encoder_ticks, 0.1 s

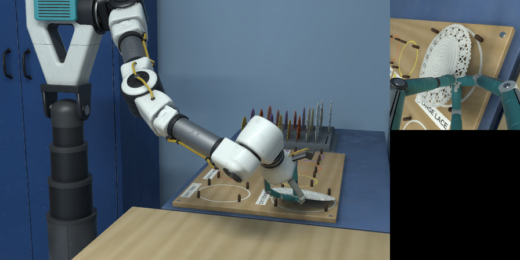R joints -55 20 95 39 -77 90 -109, -210 -743 829, 72 -19 -66, -64 18 -75, 1, tips 0 -6 199, 4 6 200, -4 5 200. Torso joints 386. Base. Camera -1578 -878 1300, 94 27 -22, 28 -96 0
1423,2276,3132,2490,1176,3076,805,1,0,-6,199,4,6,200,-4,5,200,386,0,0,2048

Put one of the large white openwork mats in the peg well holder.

1435,2283,3119,2470,1172,3062,788,0,0,-7,199,5,5,199,-5,4,199,386,0,0,2048
